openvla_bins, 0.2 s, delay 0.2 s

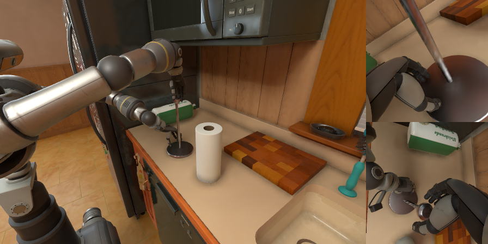R -35 -105 800, 2 100 -5, 17 4 98, 49, tips 13 8 104, 18 70 105, 3 70 105, -10 71 102, -23 72 92. L -41 111 937, 24 92 29, -78 37 -51, 45, tips 13 -11 104, 18 -68 106, 3 -69 105, -10 -69 102, -23 -68 93. Camera 1440, -6 -90 -43

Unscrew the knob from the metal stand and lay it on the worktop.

128 128 128 128 128 128 138 128 131 128 128 125 128 128 125 128 128 125 128 128 125 128 128 128 128 128 128 128 147 128 128 128 128 128 128 128 128 128 128 128 128 128 128 128
